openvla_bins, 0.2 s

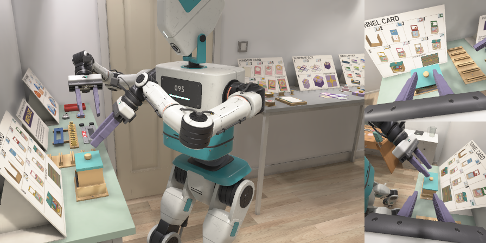R -353 -31 1229, 25 88 -42, -94 11 -34, 50. L -296 62 1094, -68 73 5, -26 -31 92, 50. Base. Camera 579, 1 -95 -31

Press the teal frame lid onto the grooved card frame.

128 128 128 128 128 128 99 137 111 125 128 128 129 135 128 128 128
